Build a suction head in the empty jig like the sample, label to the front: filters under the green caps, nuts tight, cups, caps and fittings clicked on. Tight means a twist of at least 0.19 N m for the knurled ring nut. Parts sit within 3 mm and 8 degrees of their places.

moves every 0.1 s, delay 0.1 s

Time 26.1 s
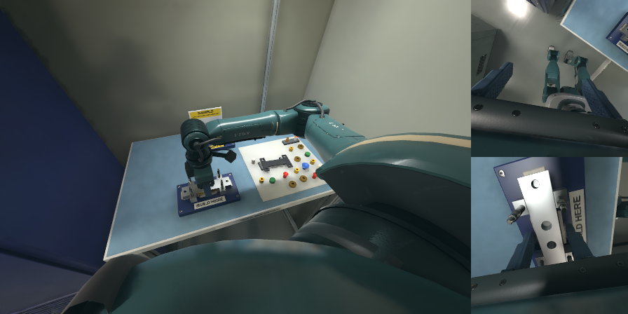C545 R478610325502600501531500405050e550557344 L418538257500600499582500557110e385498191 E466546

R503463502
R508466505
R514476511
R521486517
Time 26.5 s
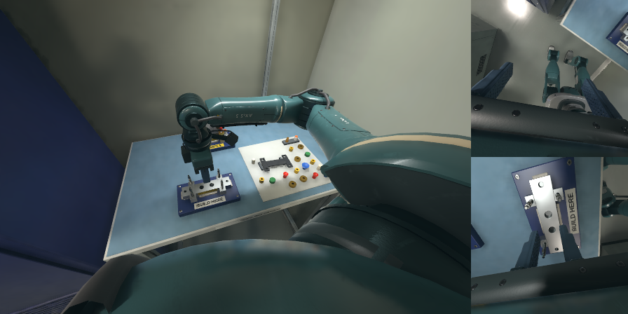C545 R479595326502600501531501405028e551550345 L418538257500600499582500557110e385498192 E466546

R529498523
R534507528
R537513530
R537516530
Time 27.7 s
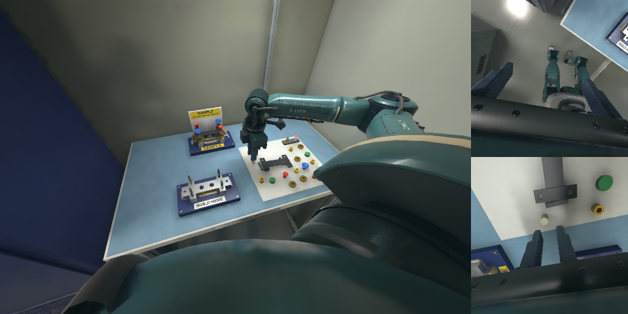C545 R518608357502600500530499405023e588548333 L418538257500600499582500557110e385498191 E466546

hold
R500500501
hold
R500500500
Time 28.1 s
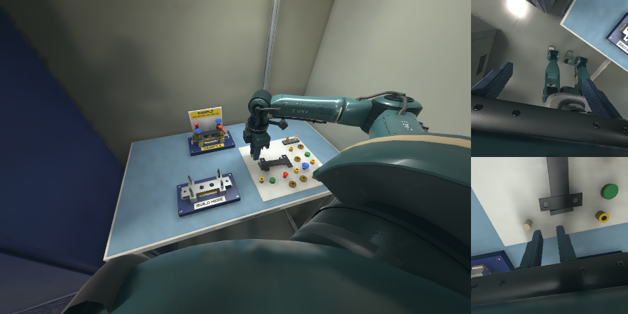C545 R519609359502600500530499405023e589548332 L418538257500600499582500557110e385498191 E466546

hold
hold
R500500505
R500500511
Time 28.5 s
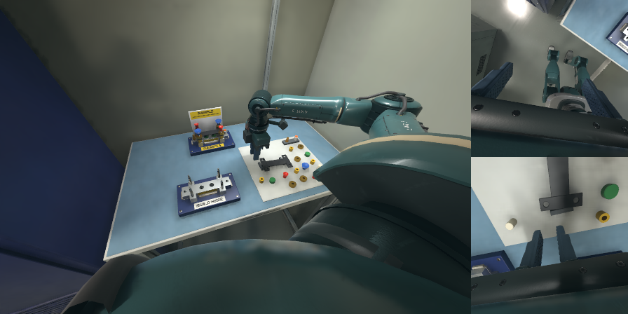C545 R519609359502600500530499405023e589548332 L418538257500600499582500557110e385498191 E466546

R500500520
R500500527
R499500527e489499507
R500500522499500500500
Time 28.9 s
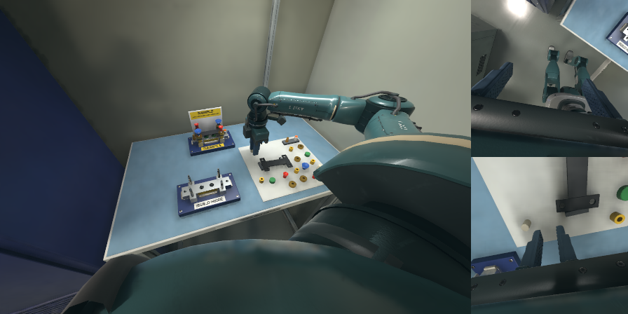C545 R519609367502600500530499405023e586548334 L418538257500600499582500557110e385498192 E466546

R500500515
R500500509
hold
R500500501
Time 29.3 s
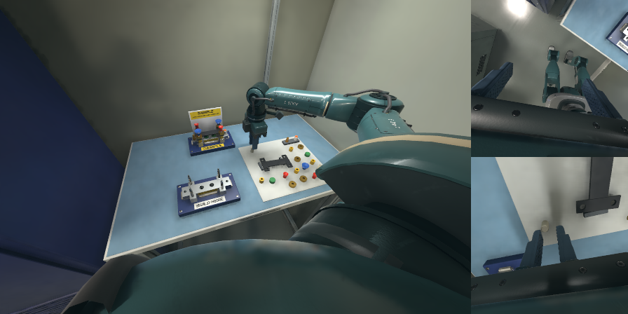C545 R519609374502600498530498405023e582548336 L418538257500600499582500557110e385498191 E466546

hold
hold
R500504502
R500508504
R500512503
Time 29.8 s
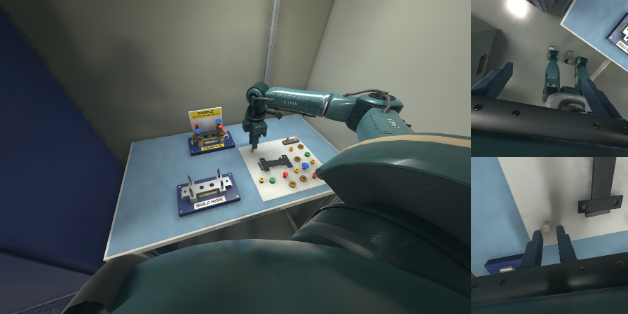C545 R519610375502600499530498405023e582548336 L418538257500600499582500557110e385498192 E466546

R500513501
R500510500
R500505501
R500502500
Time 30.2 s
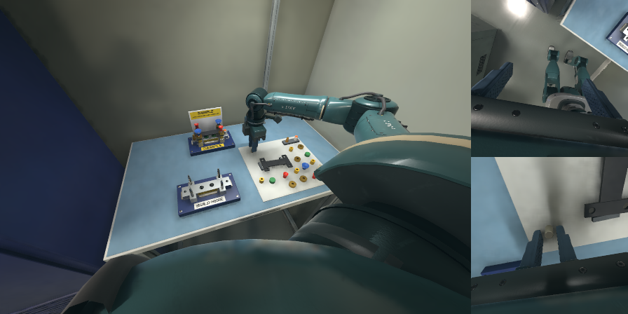C545 R519615376502600499530498405023e581550336 L418538257500600499582500557110e385498191 E466546

R500501500
R500500500500500500477
hold
hold
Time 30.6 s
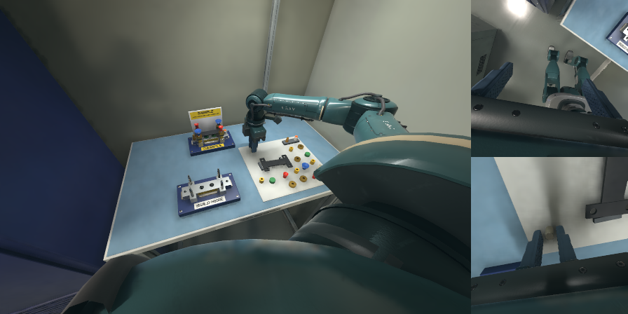C545 R519615376502600499530498405019e581550336 L418538257500600499582500557110e385498191 E466546

R500500500
hold
hold
R500494499
R498487497
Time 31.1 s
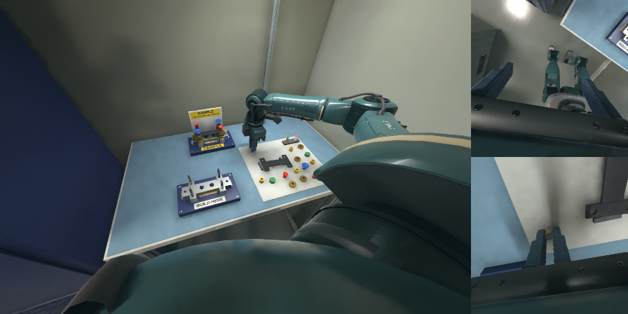C545 R519615376502600499530498405012e581550336 L418538257500600499582500557110e385498191 E466546

R492479491
R485474483
R478475475
R472479469
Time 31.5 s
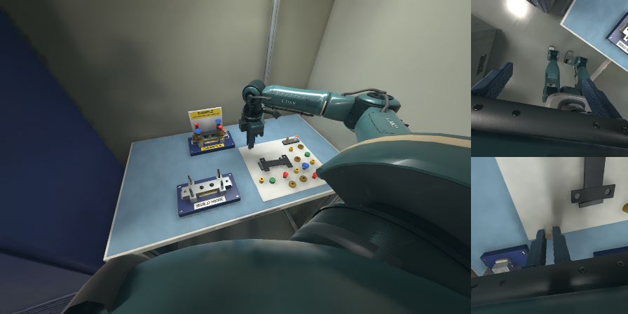C545 R515605370502600499530499405012e581548336 L418538257500600499582500557110e385498191 E466546

R469481465
R469483464
R469483464e480496509
R469484464500500501500
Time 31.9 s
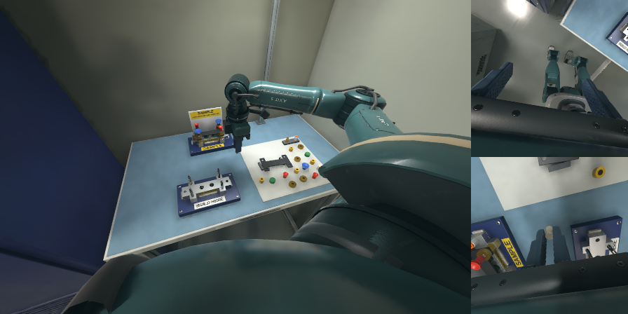C545 R501597355503600500530499405012e575548339 L418538257500600499582500557110e385498192 E466546

R468486463
R468489463
R468495463
R468502464
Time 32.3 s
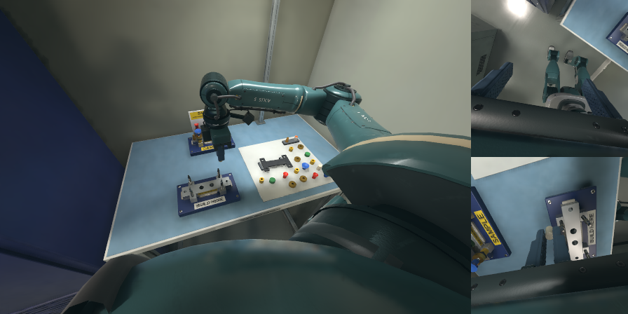C545 R487591339502600501530500405012e563547343 L418538257500600499582500557110e385498192 E466546

R472512469
R477519474
R484522482
R490521489
